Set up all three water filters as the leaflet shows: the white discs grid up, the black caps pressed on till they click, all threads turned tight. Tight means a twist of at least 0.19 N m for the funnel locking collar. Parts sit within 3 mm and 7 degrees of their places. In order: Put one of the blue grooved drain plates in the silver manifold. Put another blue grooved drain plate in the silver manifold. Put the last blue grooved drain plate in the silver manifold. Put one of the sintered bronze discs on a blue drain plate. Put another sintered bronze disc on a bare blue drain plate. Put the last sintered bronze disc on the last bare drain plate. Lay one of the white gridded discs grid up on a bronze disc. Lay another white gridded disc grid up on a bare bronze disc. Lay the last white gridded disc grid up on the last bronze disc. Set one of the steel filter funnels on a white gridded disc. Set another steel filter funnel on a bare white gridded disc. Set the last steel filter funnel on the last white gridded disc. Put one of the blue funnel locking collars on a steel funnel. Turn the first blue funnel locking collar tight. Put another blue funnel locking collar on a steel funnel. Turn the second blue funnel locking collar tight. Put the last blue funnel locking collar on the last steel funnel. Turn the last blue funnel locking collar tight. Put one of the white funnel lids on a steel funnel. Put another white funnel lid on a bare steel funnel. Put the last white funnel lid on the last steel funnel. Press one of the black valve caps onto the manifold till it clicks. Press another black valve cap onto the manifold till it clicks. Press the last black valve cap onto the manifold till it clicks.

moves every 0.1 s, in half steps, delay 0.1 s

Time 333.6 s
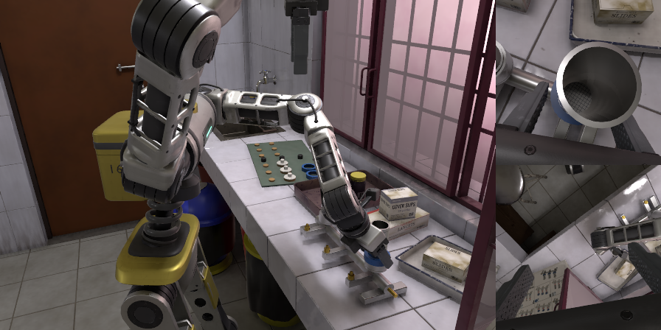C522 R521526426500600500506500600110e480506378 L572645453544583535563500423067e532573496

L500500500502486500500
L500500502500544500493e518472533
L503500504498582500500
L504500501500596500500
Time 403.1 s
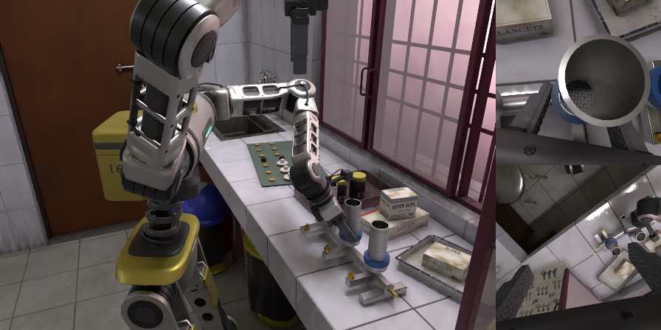C522 R521526426500600500506500600110e480506377 L562646480556583493488500401058e533567547

L500500500500552500500
L500500500500526500500
L500500500500514500500
L500500500500510500500
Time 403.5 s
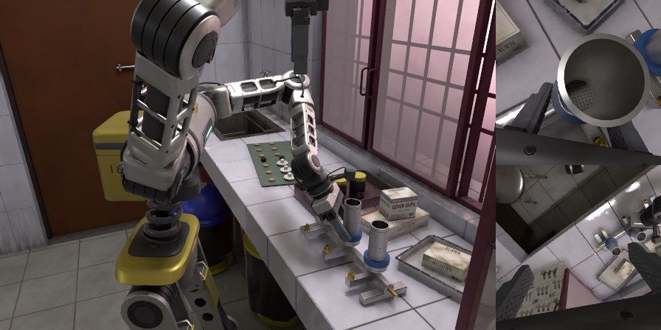C522 R521526426500600500506500600110e480506378 L562646480552583479463500407058e531564553

L500500500500506500500
hold
hold
L502500500500460500510e514512467
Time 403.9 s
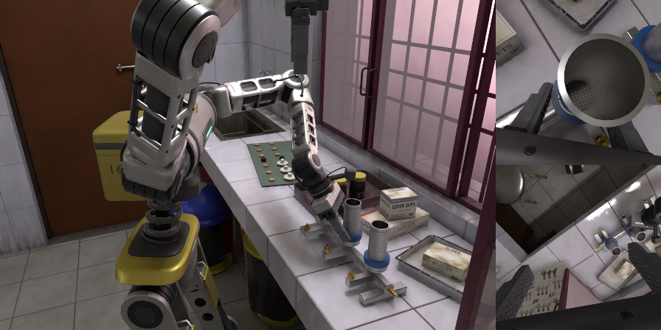C522 R521526426500600500506500600110e480506378 L562646480552583478460500408058e531563554

L502500500500420500509
L500500498500398500500e528538411
L500500500502392500500
L500500500502390500500
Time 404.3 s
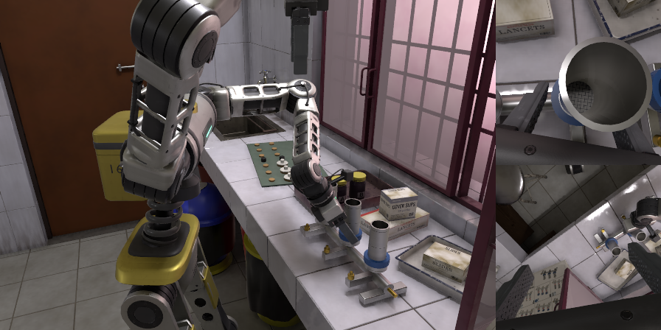C522 R521526425500600500506500600110e480506378 L563646480554583515527500404067e536571537

L498500498500394500500e506536415
L498500500500404500500
L498498500502426498490
L498500500502486500500
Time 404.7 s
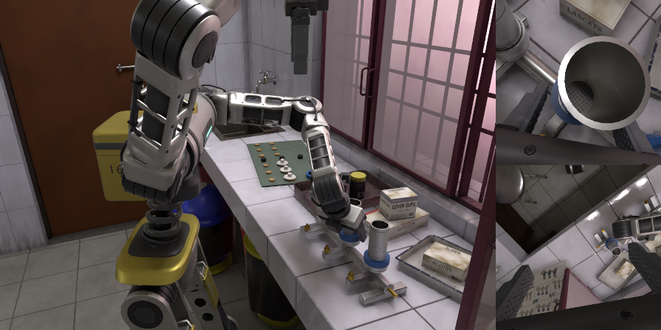C522 R521526425500600500506500600110e480506378 L562646480532582546582500443059e537578522

L500500500500548500493
L500500500498588500500
L500500500500602500492
L500500500500608500500e491460591
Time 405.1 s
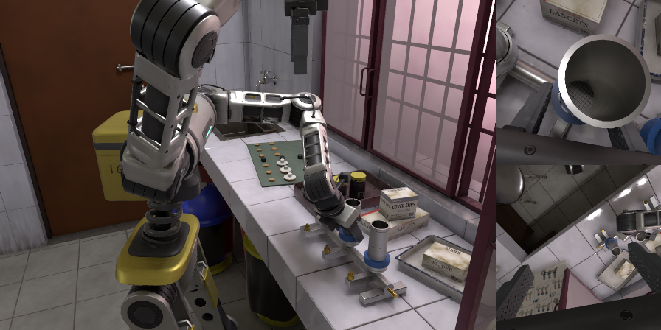C522 R521526425500600500506500600110e480506378 L562646480553582521537500407059e536573532

L500500500500612500500e484454597
L500500500500604502500
L500500500502588500500
L496500501502558500500
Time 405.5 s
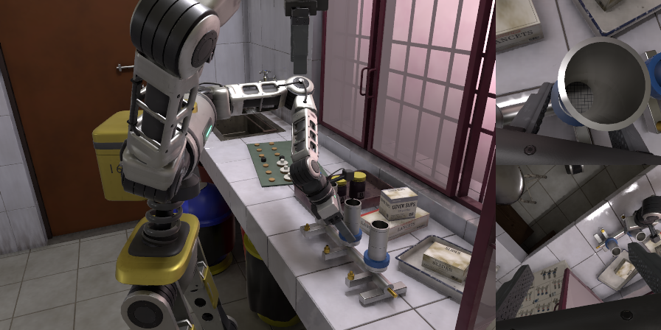C522 R521526426500600500506500600110e480506377 L563646480555582487477500403059e532566550

L496500501500530500500e490484524
L498500500500518502490
L496500501500518502500
hold
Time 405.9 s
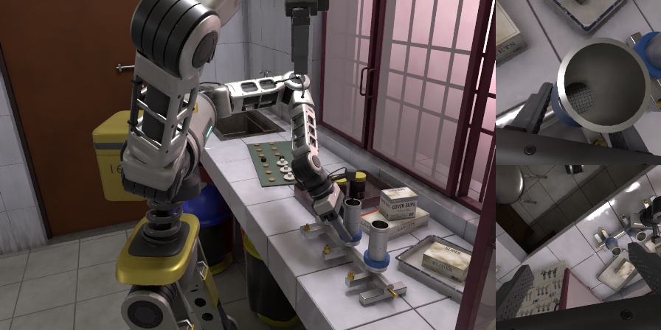C522 R521526425500600500506500600110e480506377 L563646480553582480465499406059e531564553

L496500501502510500500
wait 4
L496500501502514500500
L496500501502520500500
L496500501502518500500
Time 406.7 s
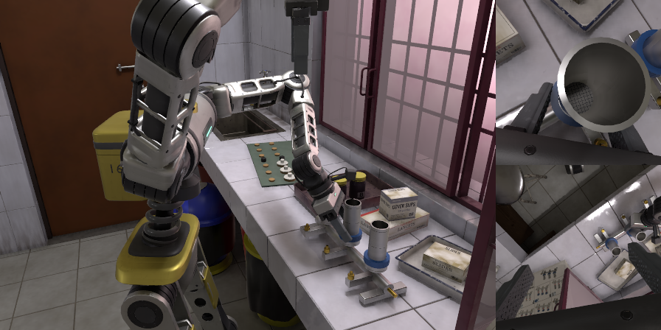C522 R521526425500600500506500600110e480506377 L563646480552582478461500408059e531564554

hold
hold
L498500500500508500510
L498500500500506500509
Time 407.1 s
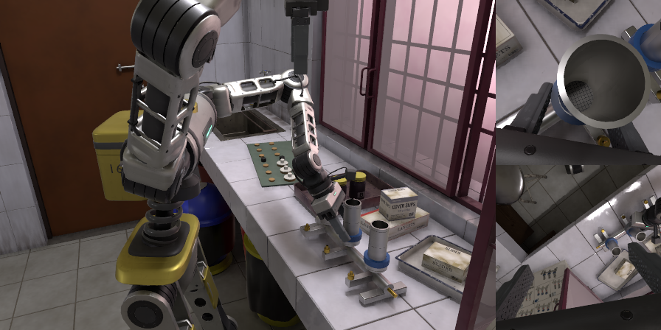C522 R521526425500600500506500600110e480506377 L562646480551583476458500409059e530563555

hold
hold
hold
hold
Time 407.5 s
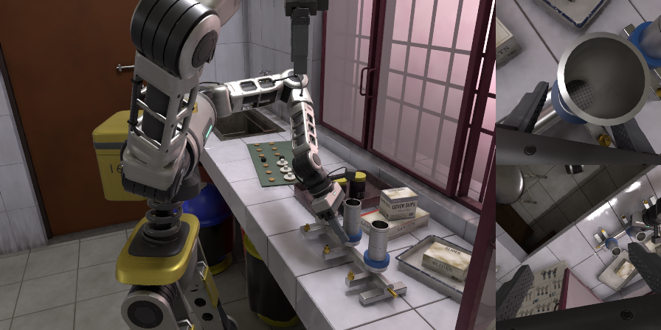C522 R521526426500600500506500600110e480506377 L562646480551583475456500410068e530563555

L494482503
L489462508
L480436514e482450524
L476418523e472436534
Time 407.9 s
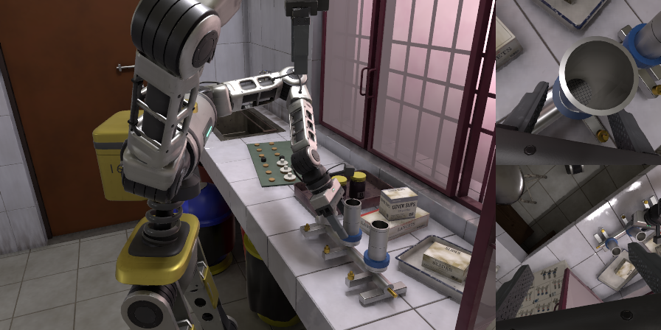C522 R521526426500600500506500600110e480506378 L560641481551583475456500410068e528558558

L479410539e456434549
L483412552e442440562
L493430560500490500500
L504450562500480500500
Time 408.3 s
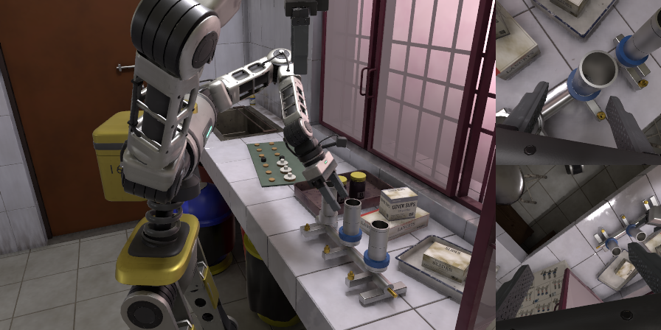C522 R521526426500600500506500600110e480506378 L556622490551582475456500410068e517546570

L512468563502470502500
L516478564502464502500
L521486569500462500500
L525490577500462498500e472522534
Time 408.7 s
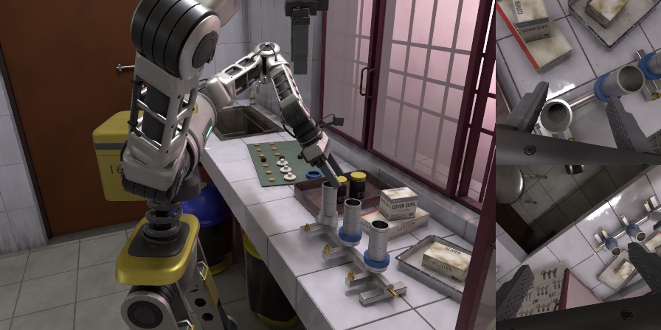C522 R521526425500600500506500600110e480506378 L559616503555583487477500403068e510546577

L528496584500462500500
L531500590500462500500
L530500592500462500500
L524500593502462500500
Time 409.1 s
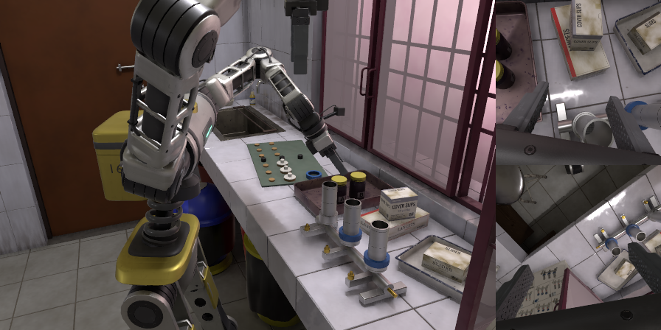C522 R521526426500600500506500600110e480506378 L565615522557582503505499400068e503551584

L518500594502462500500
L513500593500462500500
L510500594500462500500
L506500595500462500500
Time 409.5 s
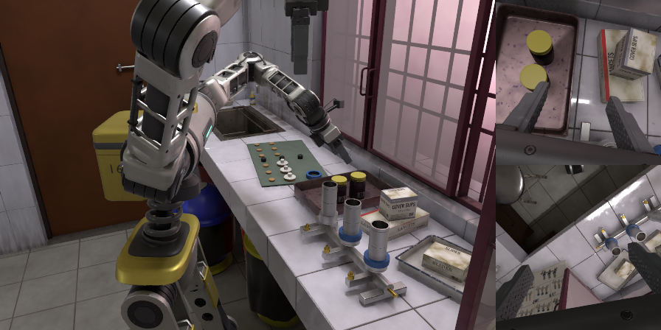C522 R521526426500600500506500600110e480506377 L568615542553583518533499406068e496555589

L501500593502462500500
L495500593502462500500
L491498593500462500500
L487500594500462500500
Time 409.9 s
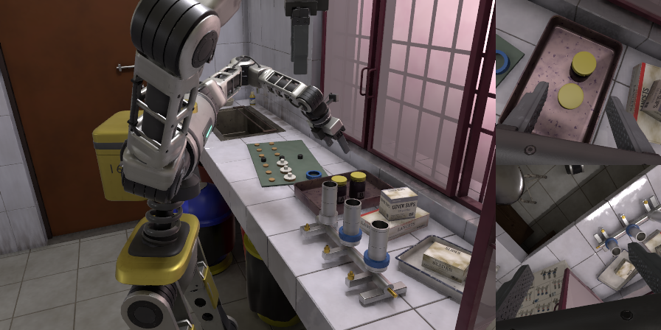C522 R521526426500600500506500600110e480506377 L568615562546582533558500418068e489559593

L481500595500462500500
L477500594502462500500
L477500594502462500500
L476502590500462500500
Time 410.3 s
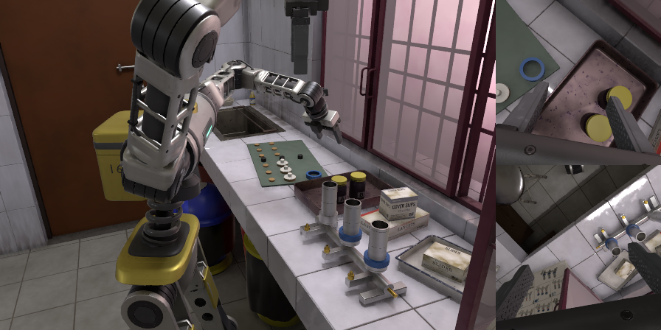C522 R521526426500600500506500600110e480506378 L563615584534582545580500440068e482562595

L477506582500462500500
L479514571500464500500
L484530564500470500500
L486550558502478500500
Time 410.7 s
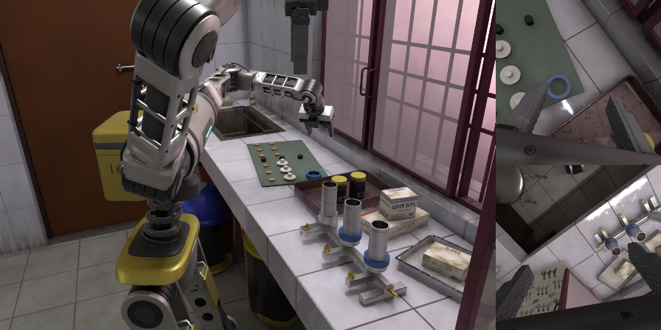C522 R521526425500600500506500600110e480506378 L558618600521583552593500463068e480564596

L489576541502488500500
L492596524
L498602511500500500500
L500598502
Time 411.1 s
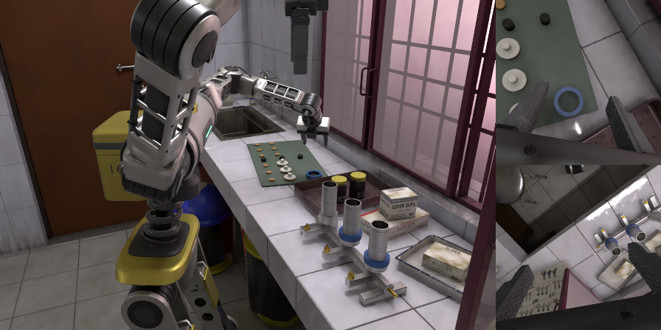C522 R521526426500600500506500600110e480506378 L557634607518582554595500468068e482567596

L500576500e525516493
Re501504504 L500552500e515516495
L500526500
L500508498
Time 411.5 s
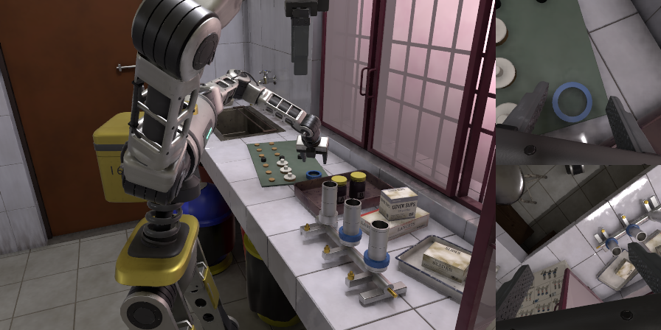C522 R521526426500600500506500600110e480506378 L557649607518582554595500468068e486569594

hold
hold
L500512498
L498528498
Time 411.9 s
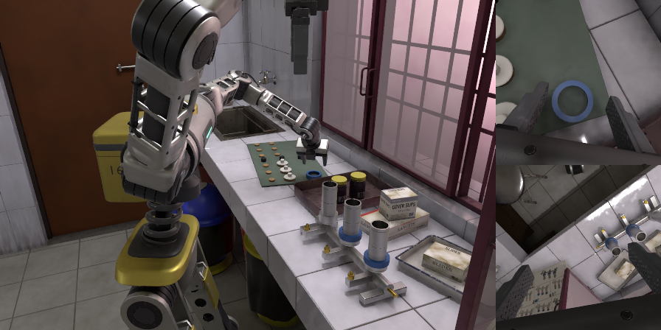C522 R521526426500600500506500600110e480506378 L557650607518582554595500468068e487569594

L497544496
L497550496
L498544498
L500532498
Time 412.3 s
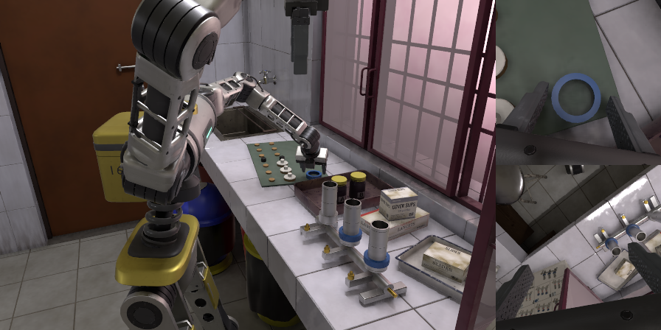C522 R521526426500600500506500600110e480506378 L556660606518582554595500468068e491572593

L500516498
L500504500
hold
L500500500500500500480
hold
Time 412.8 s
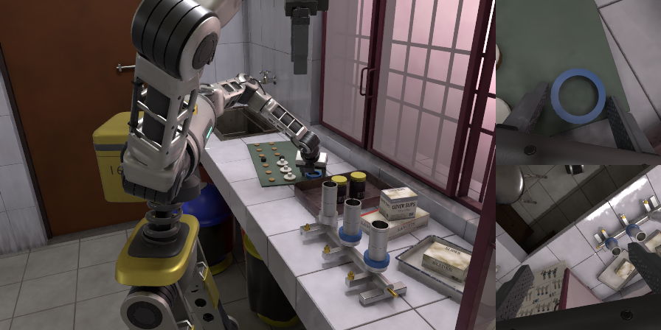C522 R521526426500600500506500600110e480506378 L556662606518582554595500468068e492572592

hold
hold
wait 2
L500480500
L500458500
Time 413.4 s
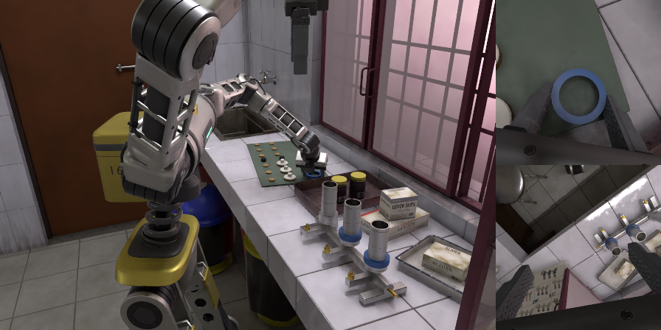C522 R521526426500600500506500600110e480506378 L556662606518582554595500468059e491572593

L500432498
L499414492
L499404476
L498404458
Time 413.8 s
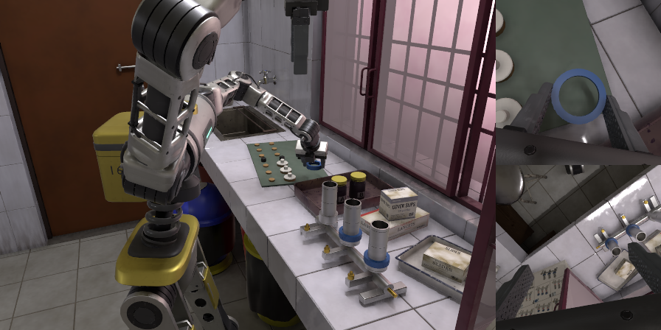C522 R521526426500600500506500600110e480506378 L556646605519582553595499468059e484569595

L498418433500504502500
L496434415500508502500e509482496
L498454403500510500500e525482491
L496470395500512500500e538484487
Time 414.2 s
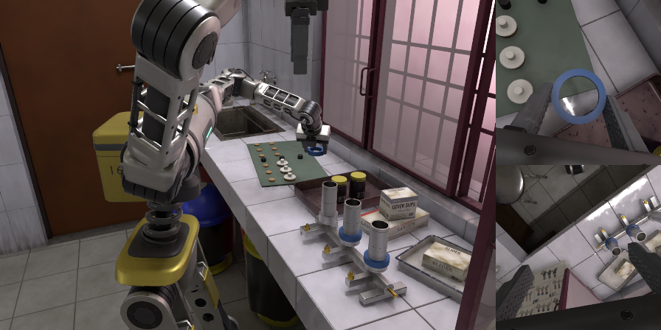C522 R521526426500600500505500600110e480506378 L556629590520582553593500464059e485566595

L496478393500510502500
L496478391500510500500
L496480391500510500500
L494480391498510500500
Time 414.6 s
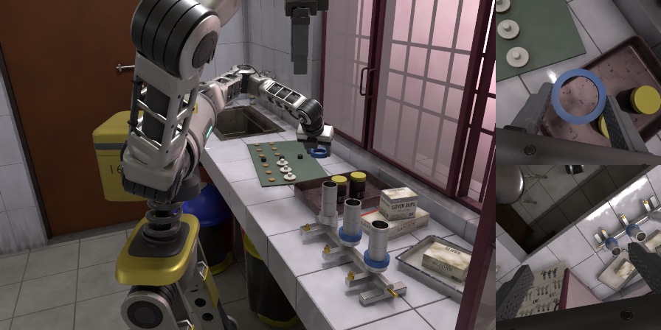C522 R521526426500600500506500600110e480506378 L555624567525582551590500457059e496563590

L496480391498508500500e573480454
L496480391500508500500e577476443
L496480391500510502500
L496480391500510502500
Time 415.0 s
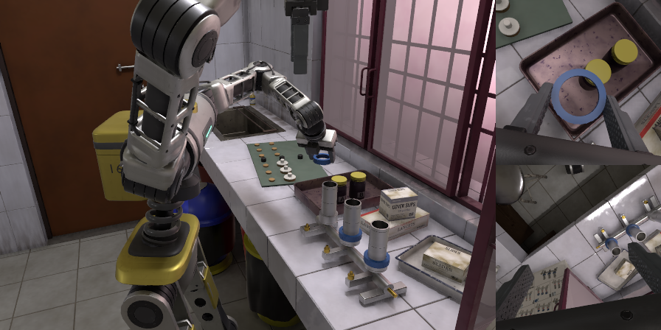C522 R521527426500600500506500600110e480506378 L554620543528582550587500451059e512559579

L496478391498510500500e567480424
L496482393498510500500e561466413
L496488395500510500500e554454406
L496496403500510500500e542460411
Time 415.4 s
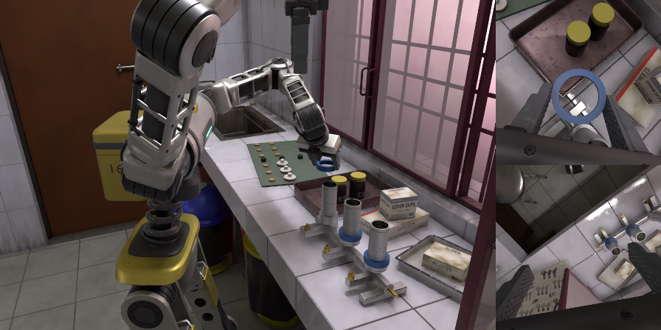C522 R521526426500600500506500600110e480506378 L553616520531582547583500445059e526552560

L497508431e528482434
L497520460
L499518484
hold
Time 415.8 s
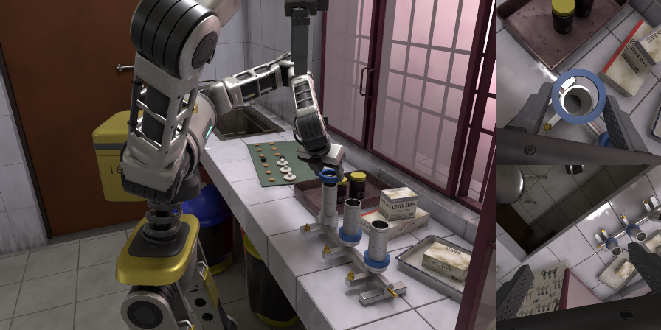C522 R521526426500600500506500600110e480506378 L552618507533582546581500442059e530551550

hold
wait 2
L500500500
L500502498504500497500
L500506498507500495500
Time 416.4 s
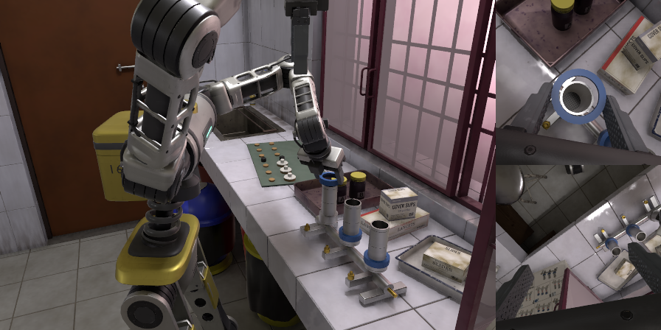C522 R521526426500600500506500600110e480506378 L553619507533582546581500442059e531551550

L500510498511500492500
L500510498511500492500
L500510498509500494500
L500510500507500495500
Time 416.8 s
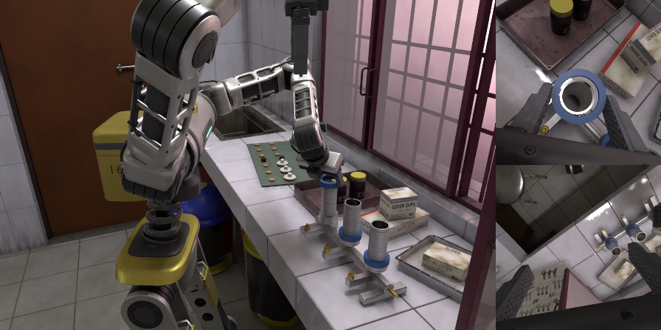C522 R521526426500600500506500600110e480506378 L552620506537577552581500442059e532552545

L500512502
L500510502
L500508500
L500506500
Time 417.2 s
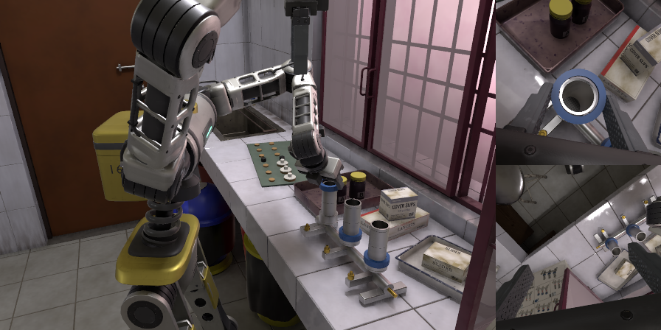C522 R521526426500600500506500600110e480506378 L553623507539575554581500442059e533553544

L502504502
L502504502
L500506502496500503500
L500508502495500505500
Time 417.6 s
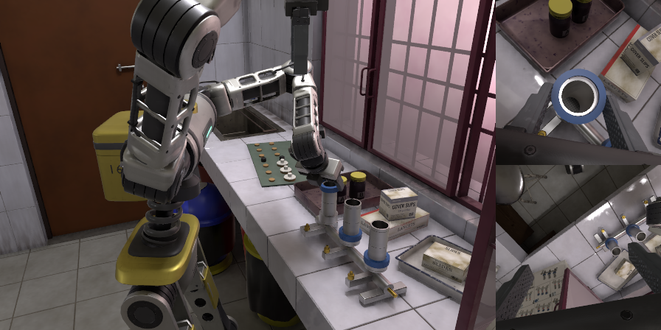C522 R521526426500600500506500600110e480506378 L553624507538575553581500442059e533554544

L500508500493500505500
L500506498493500505500
hold
hold
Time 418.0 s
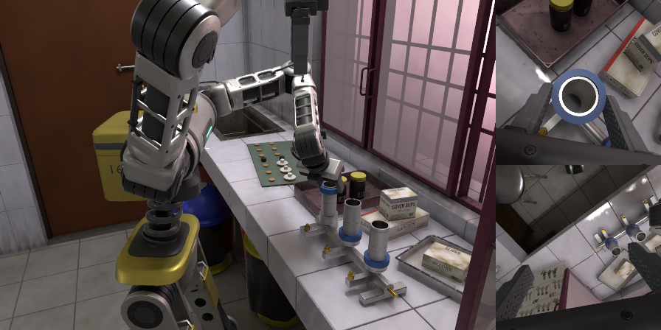C522 R521526426500600500506500600110e480506378 L553625507535579550581500442059e532555546

L500506500496500503500
L500514500493500505500
L500538500493500505500
L500560500
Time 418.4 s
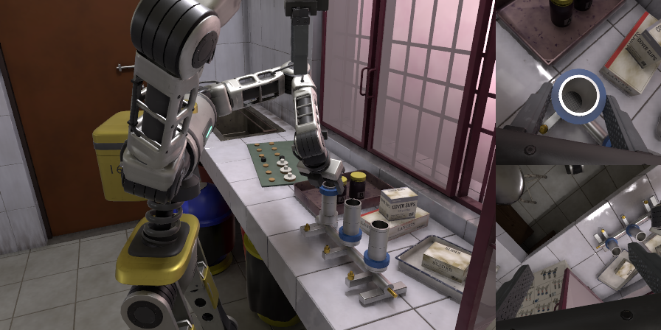C522 R521526426500600500506500600110e480506378 L553629507533582547581500442059e532557548

L500570500498500500500
L500566500
L498552498e506526487
L498536500
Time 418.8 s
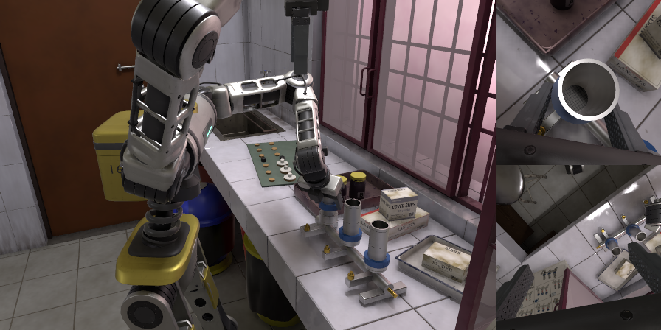C522 R521526426500600500506500600110e480506378 L553642507533582546581500442059e534565546

L500516500
hold
hold
L500500500500534500504
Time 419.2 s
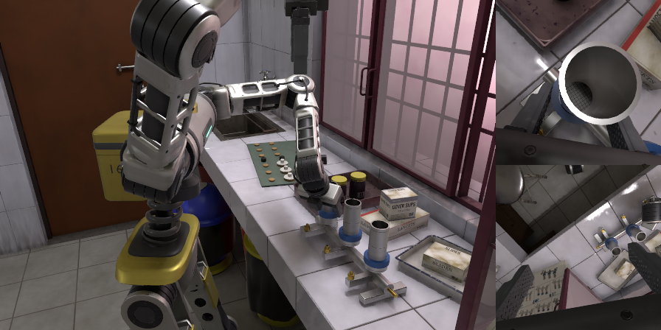C522 R521526426500600500506500600110e480506378 L553644507533582546581500442059e534566545

L502502500500572500500
L502502500500598500500e475466560
L500502500500608502500e455484596
L502502500500614502500e428508627
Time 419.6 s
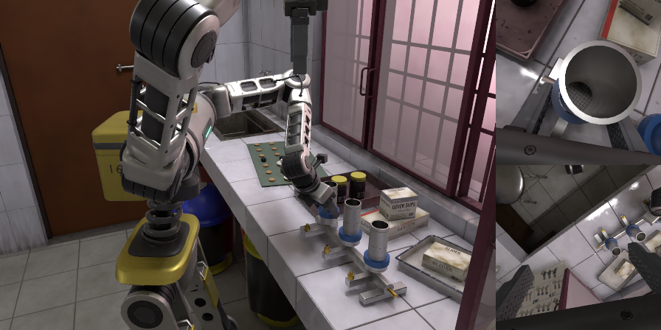C522 R521526426500600500506500600110e480506378 L553644507552582522539500408059e528561559

L500502500500614500500
L500502500500604500500e411500602
L500502500500580500510e423518576
L502502498500516500500e466548535
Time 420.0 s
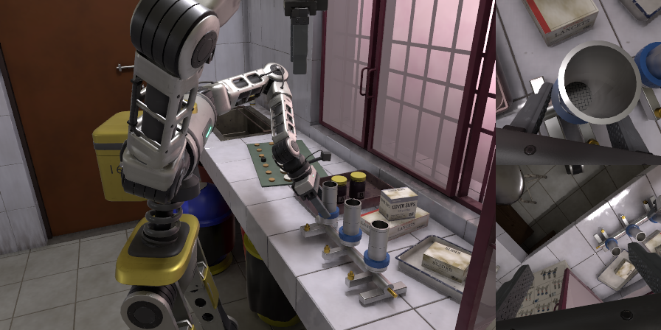C522 R521526426500600500505500600110e479506378 L552644507553582479462500407059e510563581

L502502500500450502508e516562487
L502500500500408502500
L500498500500390500500
L500500500502382498500e582544393
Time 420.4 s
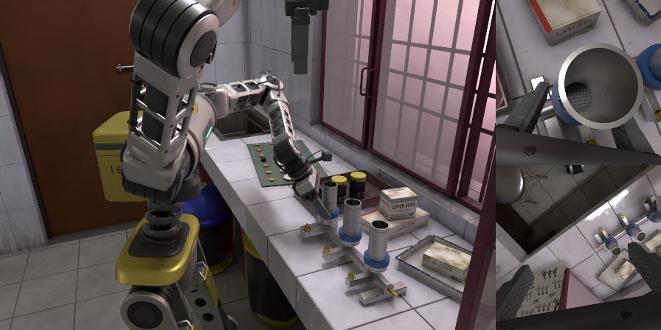C522 R521526426500600500506500600110e479506378 L553645507556583499499499400067e519575572

L500500500502382500500
L500498500502394500500
L498500500502420500491e528520434
L500500500500484500500
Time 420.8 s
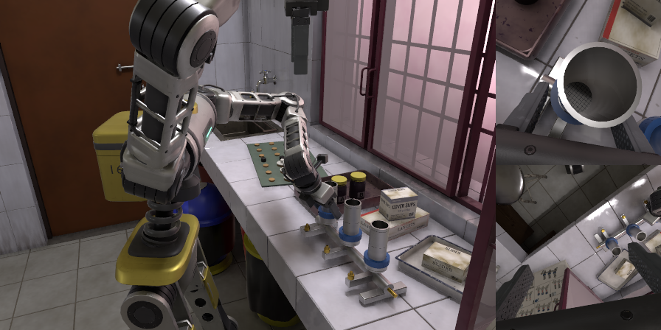C522 R521526425500600500506500600110e479506378 L553645507539583540571500430067e529583554

L500500500500548500493
L502500502500592500500e471460571
L502500502500610500493
L502500502500618500504
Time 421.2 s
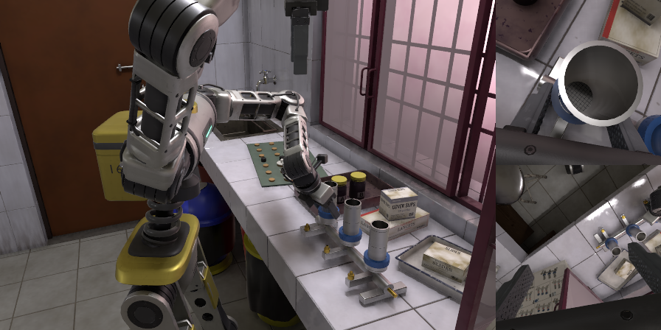C522 R521526425500600500506500600110e479506378 L553645507551583522540500408059e524576566

L502500500500616500500e418454603
L500500500500604500500
L500500500500580498510e433484557
L500500500500518498500
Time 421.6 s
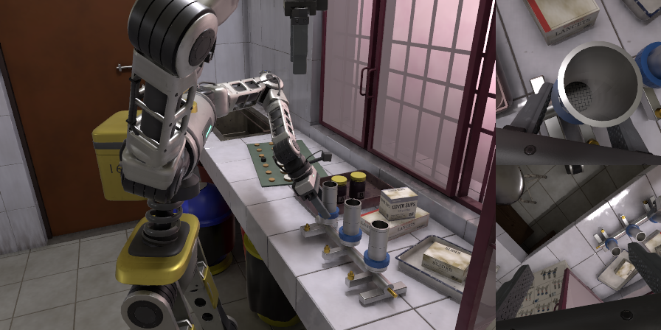C522 R521526426500600500506500600110e479505378 L552645507552583479463500407069e508569583

L502500502500452500500
L502500498500408500500e571538434
L502500498500390500500
L500498500500382500500e580544393
